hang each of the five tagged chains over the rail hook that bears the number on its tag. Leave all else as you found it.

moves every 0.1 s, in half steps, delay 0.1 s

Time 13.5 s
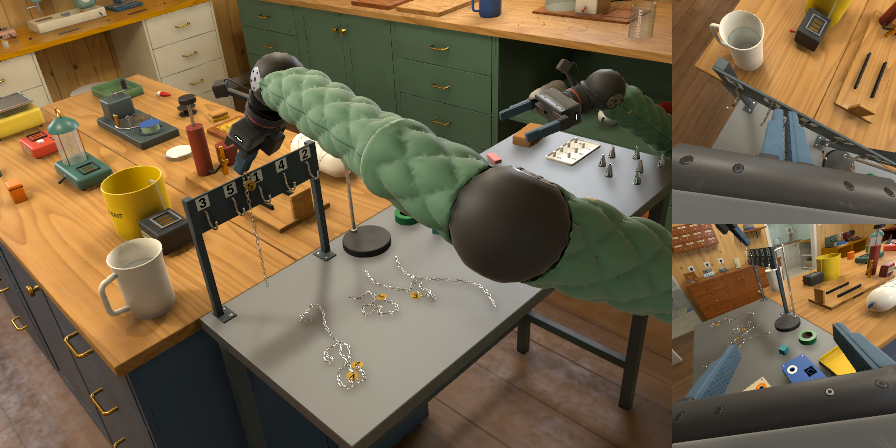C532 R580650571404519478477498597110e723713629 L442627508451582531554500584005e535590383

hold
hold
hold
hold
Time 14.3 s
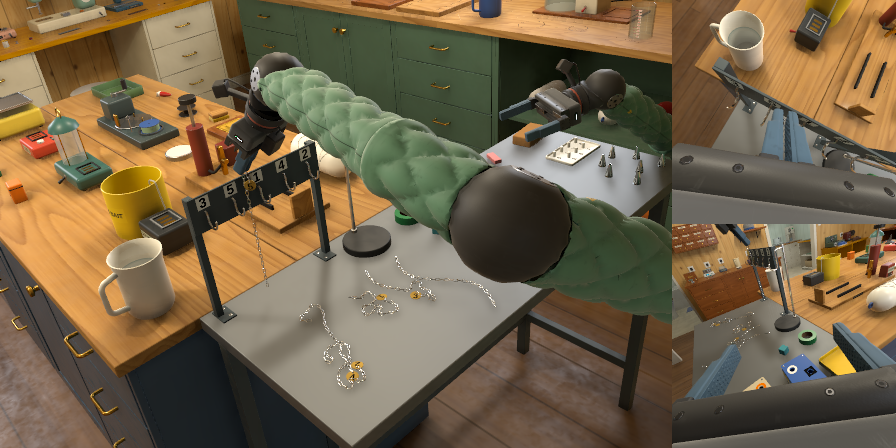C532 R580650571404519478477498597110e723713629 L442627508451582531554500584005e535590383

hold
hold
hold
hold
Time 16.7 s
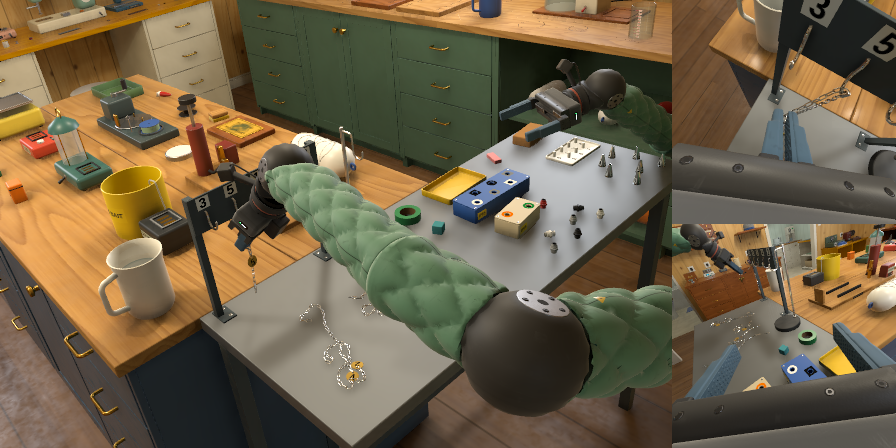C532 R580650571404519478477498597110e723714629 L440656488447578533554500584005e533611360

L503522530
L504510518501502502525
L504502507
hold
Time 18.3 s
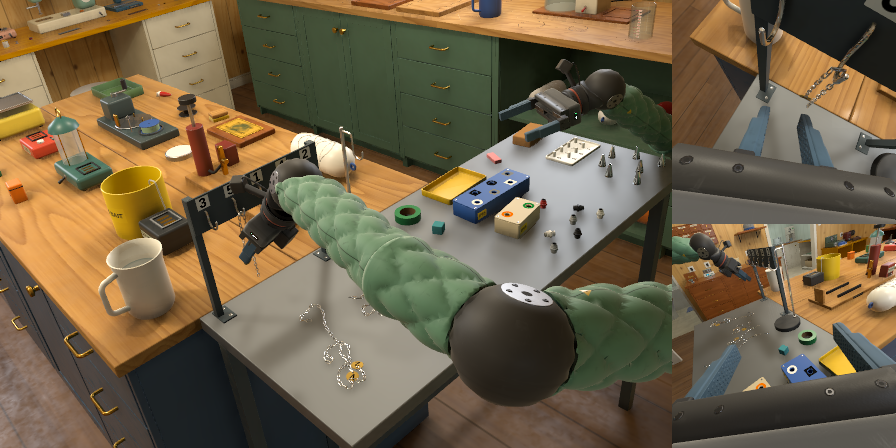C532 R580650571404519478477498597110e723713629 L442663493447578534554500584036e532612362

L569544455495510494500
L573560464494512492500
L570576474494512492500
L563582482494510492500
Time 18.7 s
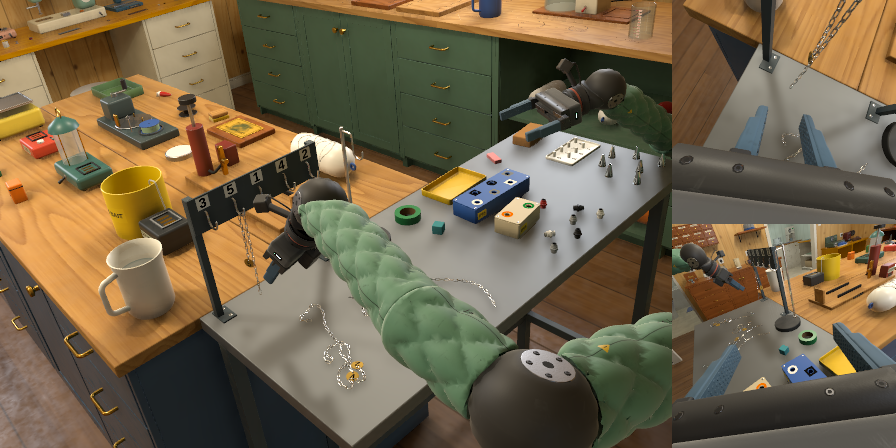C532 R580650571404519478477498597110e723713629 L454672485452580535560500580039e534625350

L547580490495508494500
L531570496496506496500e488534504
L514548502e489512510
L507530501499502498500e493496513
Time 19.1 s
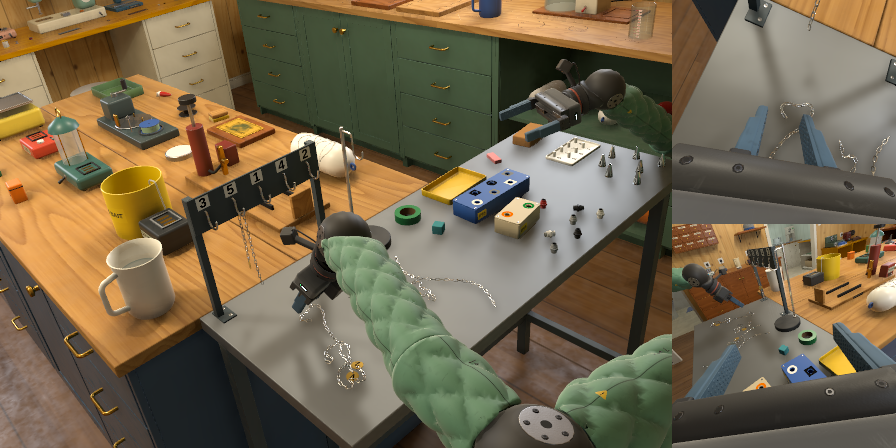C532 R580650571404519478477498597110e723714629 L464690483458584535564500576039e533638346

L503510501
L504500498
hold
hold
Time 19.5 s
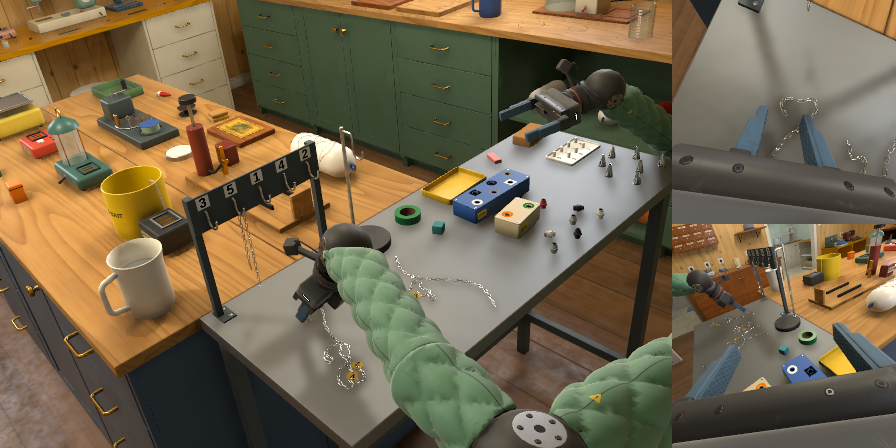C532 R580650571404519478477498597110e723714629 L464693483459584535565500576039e532638346

hold
hold
hold
hold
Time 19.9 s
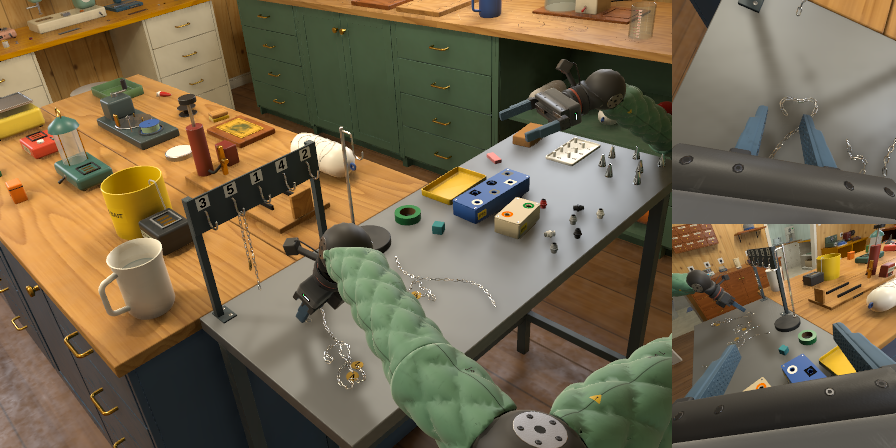C532 R580650571404519478477498597110e723714629 L464693483459584535565500576039e532638346

hold
hold
hold
hold
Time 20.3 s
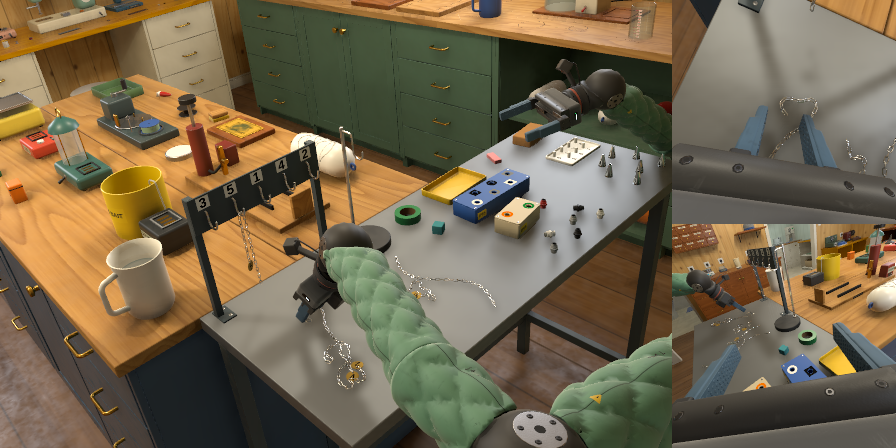C532 R580650571404519478477498597110e723714629 L464693483459584535565500576039e532638346

hold
hold
hold
hold
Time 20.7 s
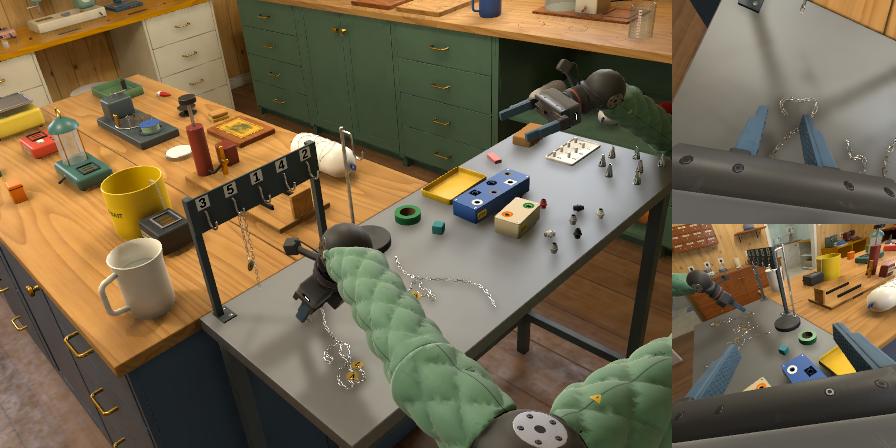C532 R580650571404519478477498597110e723714629 L464693483459584535565500576039e532638346

hold
hold
L495502503500500500483
L487510509
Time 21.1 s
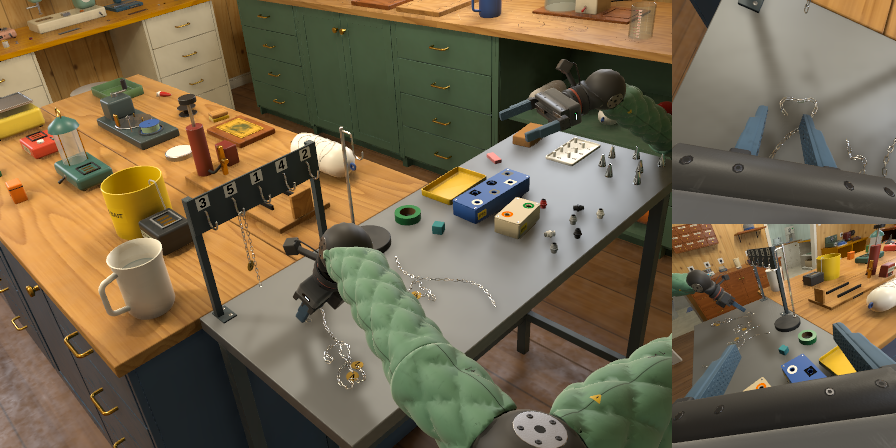C532 R580650571404519478477498597110e723714629 L464693483459584535565500576039e532637347

L482520513
L484526512
L490522507
L498514501
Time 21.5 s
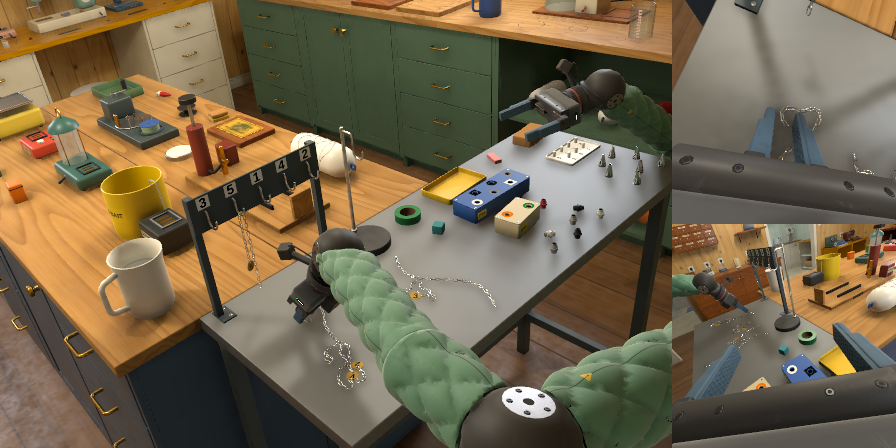C532 R580650571404519478477498597110e723714629 L460697486459584535565500576022e531633350

L504504498
hold
L502498499
L502498499500500500478
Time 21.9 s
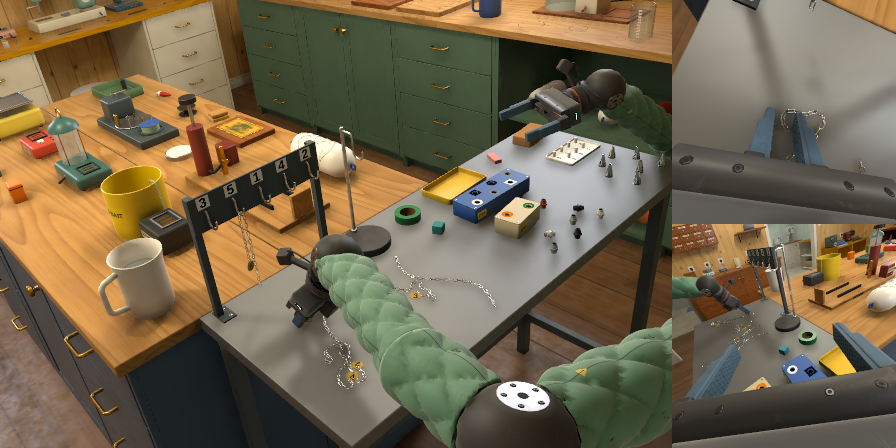C532 R580650571404519478477498597110e723714629 L460700486459584535565500576022e530633351

hold
hold
hold
hold
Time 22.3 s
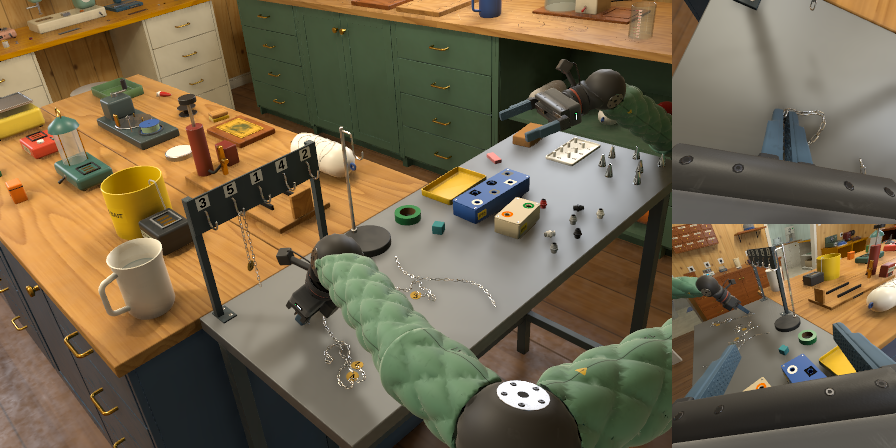C532 R580650571404519478477498597110e723714629 L460700486459584535565500576005e530633351

hold
hold
L504496498
L506486495
L511470490
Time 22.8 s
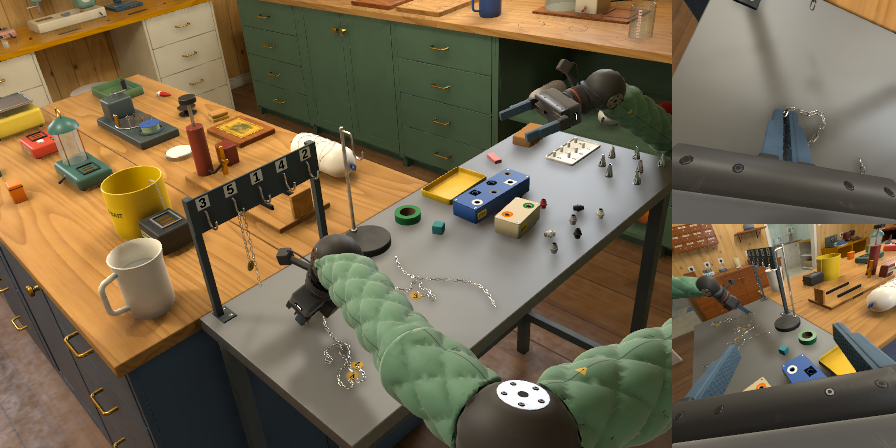C532 R580650571404519478477498597110e723714629 L460700486459584535565500576005e530633351

L518444478
L524422468e512530470
L530404461e507570465
L531398458e503580474
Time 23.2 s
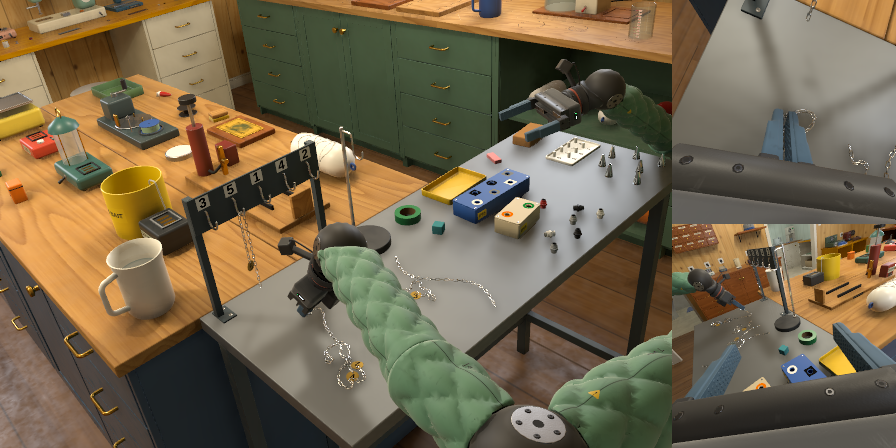C532 R580650571404519478477498597110e723714629 L463690483459584536565500576005e533639345

L531396455500498500500
L533392454
L534394456
L532394457498498501500
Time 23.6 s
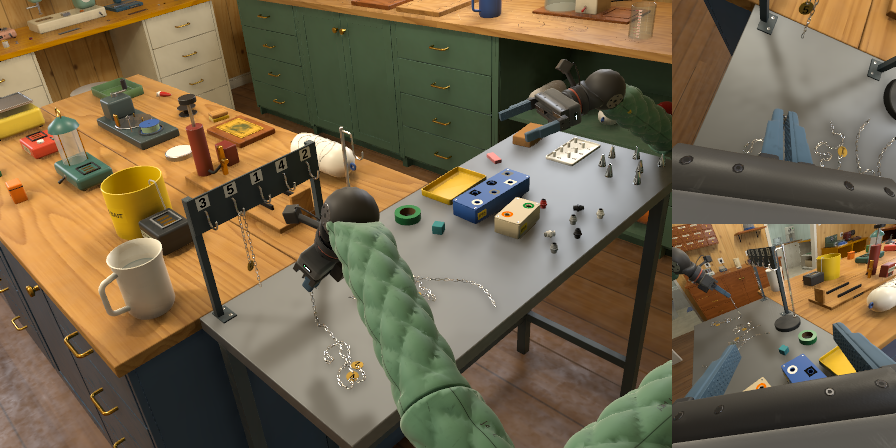C532 R580650571404519478477498597110e723714629 L470667473458584536565500576005e533661341

L532390457
L531392458500498500500
L530392461500498500500
L528390466
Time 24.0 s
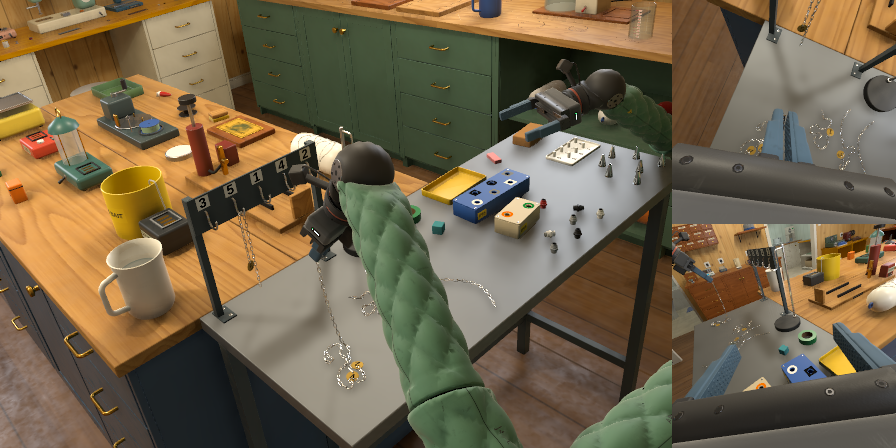C532 R580650571404519478477498597110e723714629 L475648466458583535564500577005e533659340

L528386475501498502500e525396488
L525392488501498502500e526392494
L516406510
L510418533500498500500
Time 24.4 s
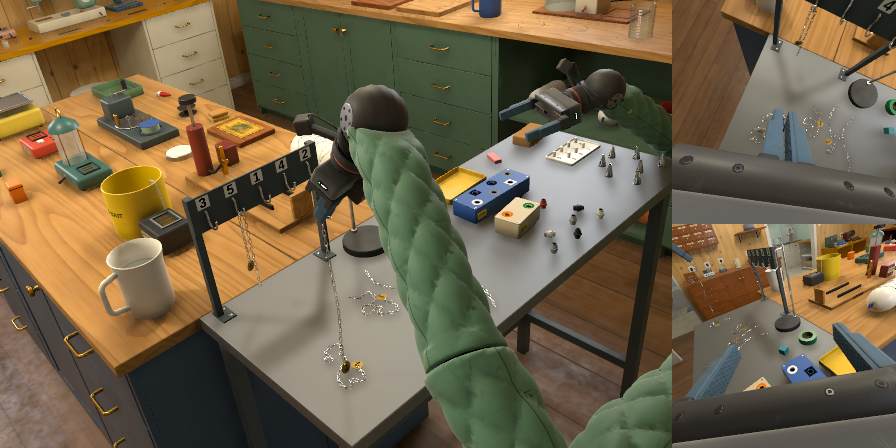C532 R580650571404519478477498597110e723714629 L480626461457583535563500578005e538641338

L506432562
L502446586503498501500
L498460604
L494474610
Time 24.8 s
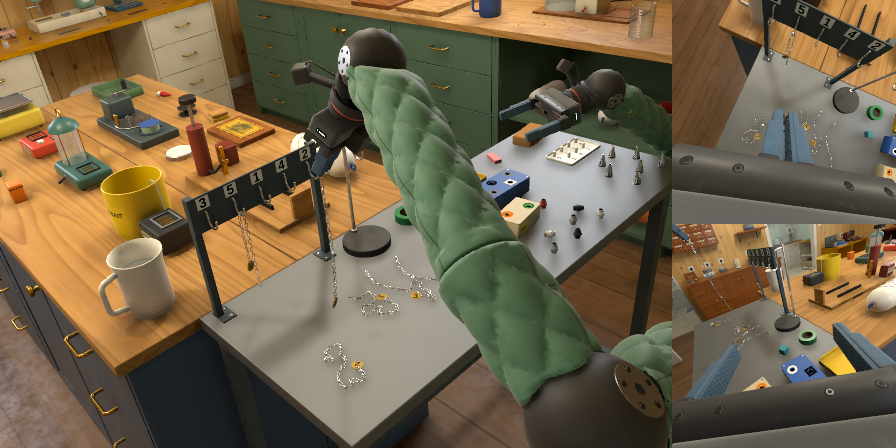C532 R580650571404519478477498597110e723714629 L480612473456583534561500579005e544612344

L489482613501498502500e494408597
L485486610
L481490610
L477492607504500503500
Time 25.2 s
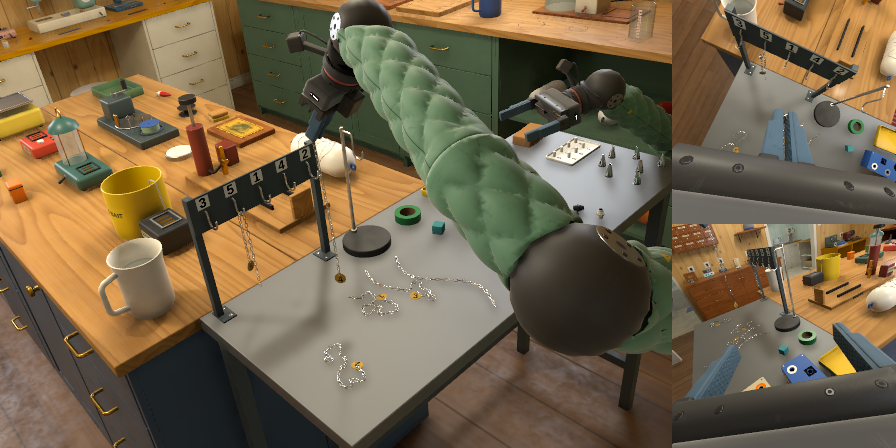C532 R580650571404519478477498597110e723714629 L477608496456583533561501580005e545592362

L475494597
L473496585
L472496570e481482588
L473496558e480490577
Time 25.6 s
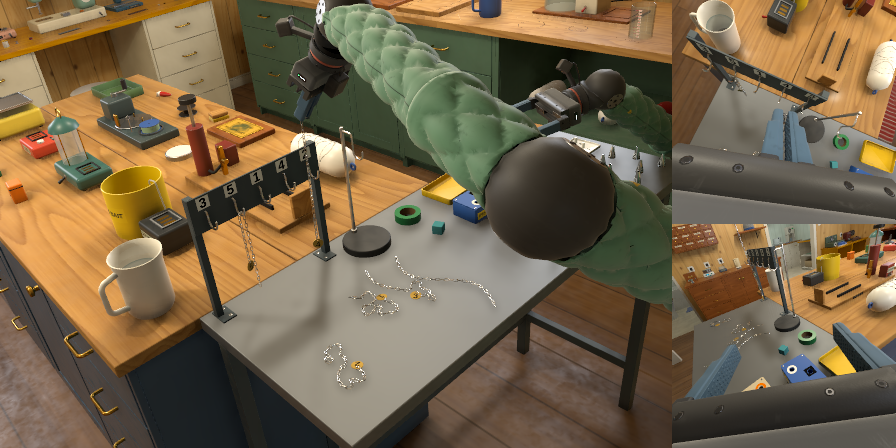C532 R580650571404519478477498597110e723714629 L472607517455583534561500580005e543581381

L475496544e483494564
L480494532
L487496520
L493496513
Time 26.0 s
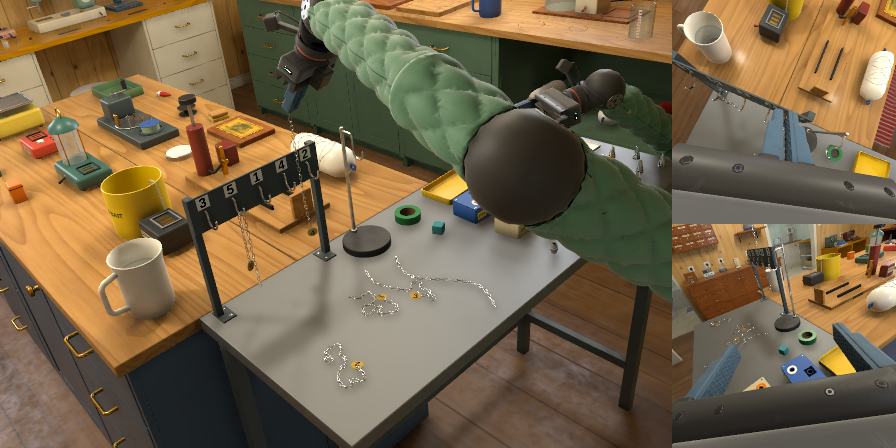C532 R580650571404519478477498597110e723713629 L466607527455583534561500580005e541579392

hold
hold
hold
hold
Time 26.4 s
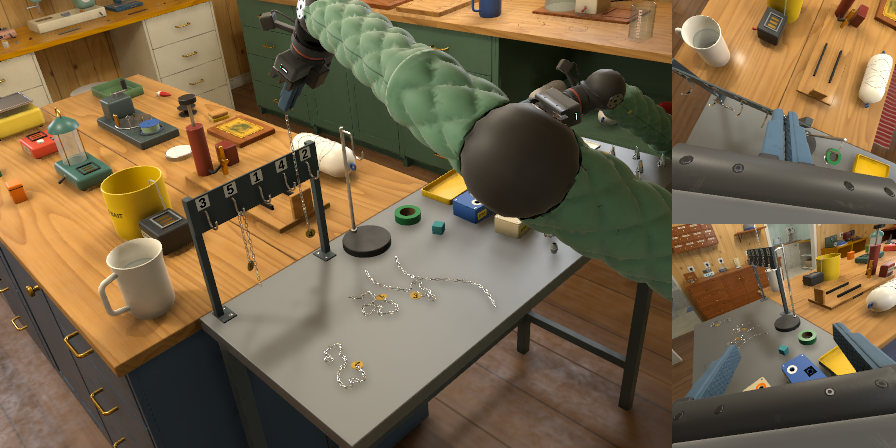C532 R580650571404519478477498597110e723713629 L464607529455582534561500580005e540578394

hold
hold
hold
hold
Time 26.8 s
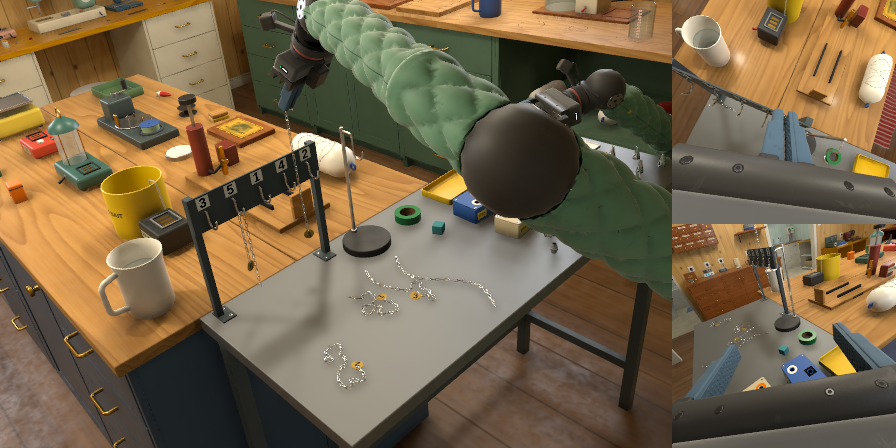C532 R580650571404519478477498597110e723713629 L464607529455582534561500580005e540578394

hold
hold
hold
hold
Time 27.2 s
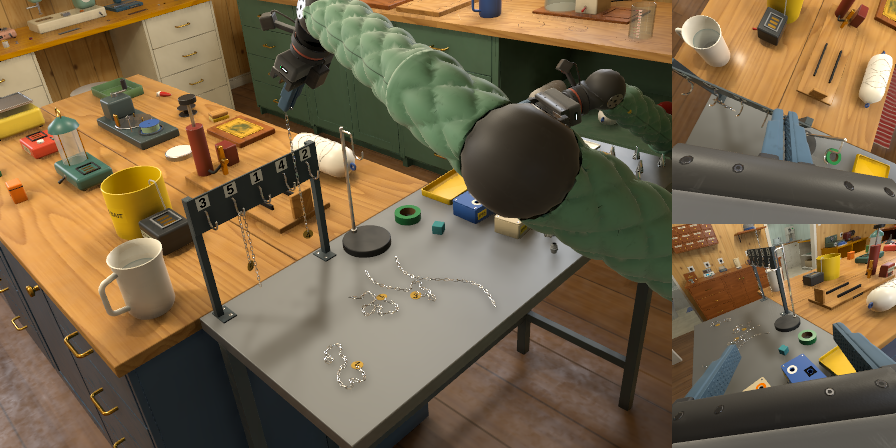C532 R580650571404519478477498597110e723713629 L464607529455582534561500580005e540578394

hold
hold
hold
hold
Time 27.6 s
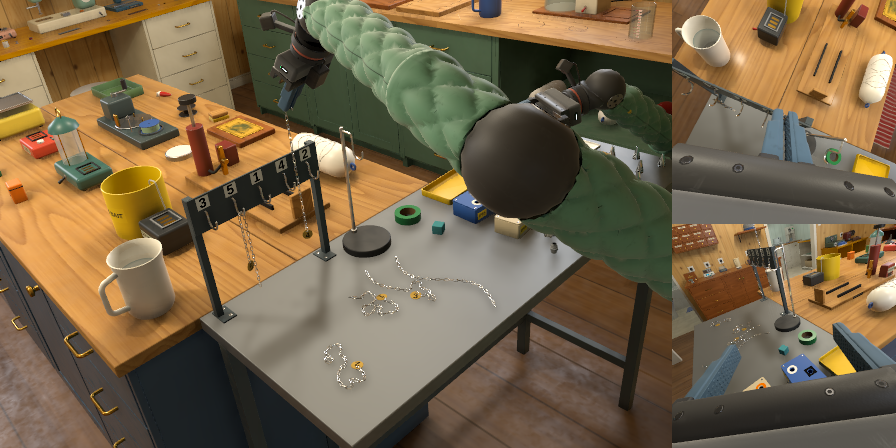C532 R580650571404519478477498597110e723713629 L464607529455582534561500580005e540578394

hold
hold
hold
hold
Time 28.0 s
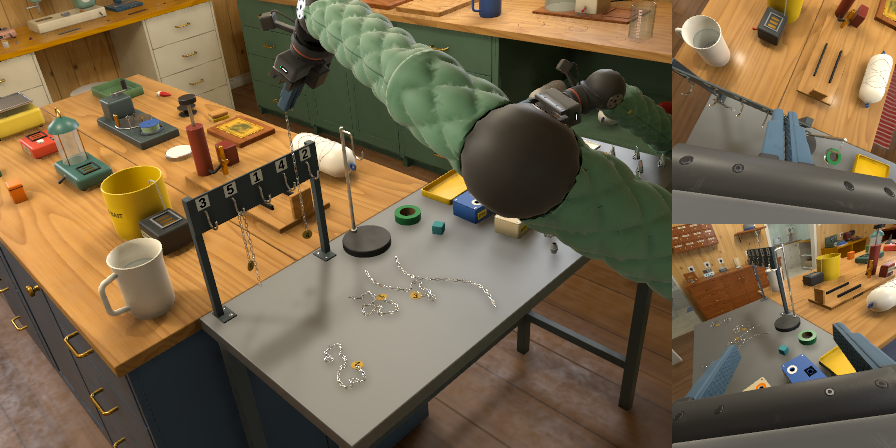C532 R580650571404519478477498597110e723713629 L464607528455582534561500580005e540578394

hold
hold
hold
hold
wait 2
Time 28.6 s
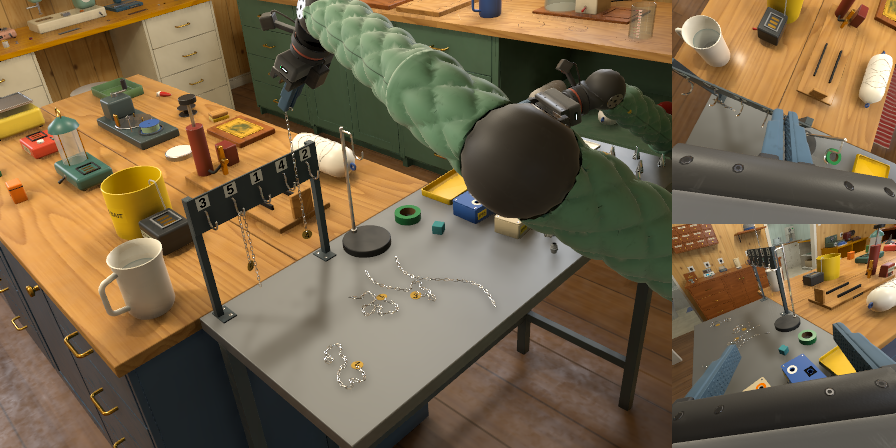C532 R580650571404519478477498597110e723713629 L464607529455582534561500580005e540578394

hold
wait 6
L497496495
L489494487
L476494474
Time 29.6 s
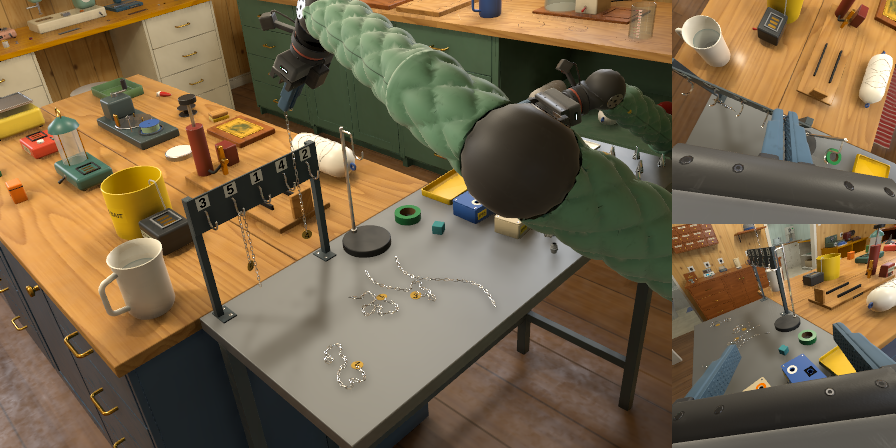C532 R580650571404519478477498597110e723713629 L463607528455582534561500580005e540579393

L462496463
L446504451
L438512442e476536487
L438526428e473546473
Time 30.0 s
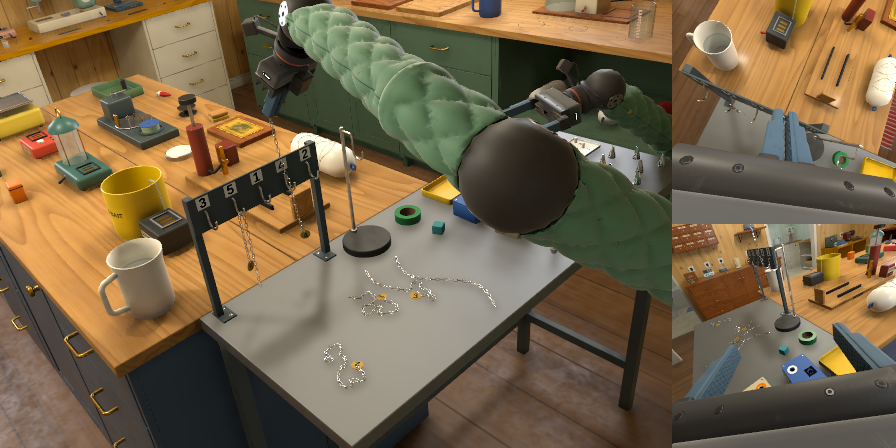C532 R580650571404519478477498597110e723713629 L456608521455582534561500579005e539582390

L447538421e477548462
L466550414e481552444
L490558413e487558433
L514566415501498502500
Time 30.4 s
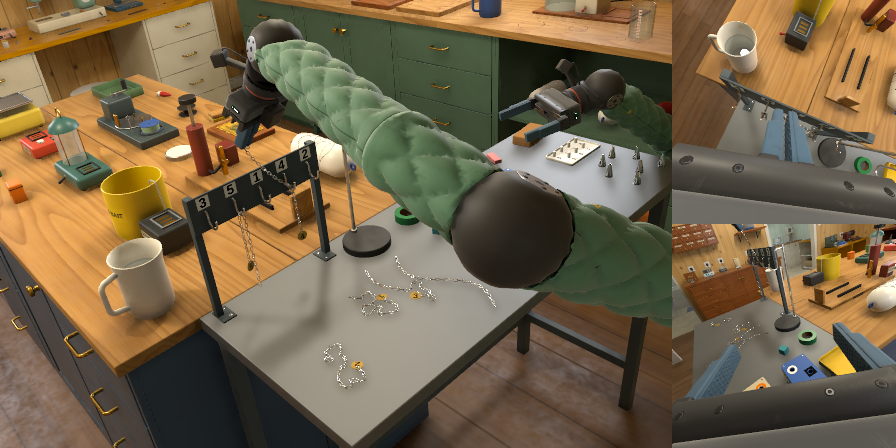C532 R580650571404519478477498597110e723713629 L445616505455582535561500579005e535592379

L533572423
L548578436501500502500
L554580451
L555588466501500502500e491578451
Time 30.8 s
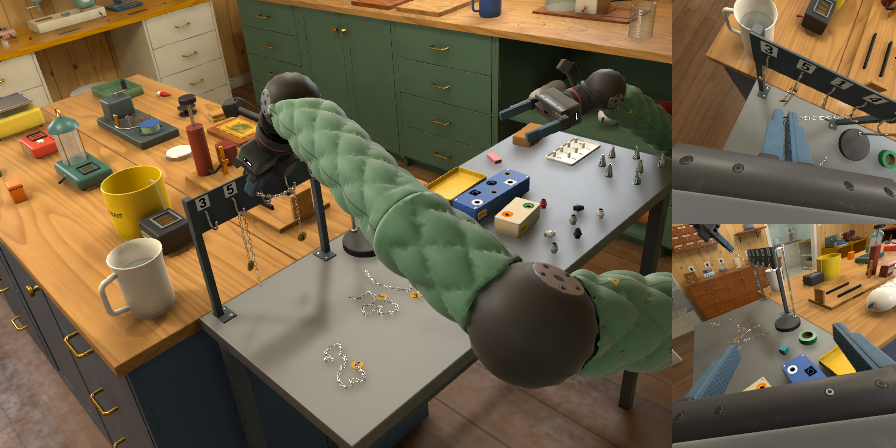C532 R580650571404519478477498597110e723713629 L450631489453581535560500580005e536607360

L549594482e488576463
L545600500501500502500
L541600515501500502500
L537598533502500504500
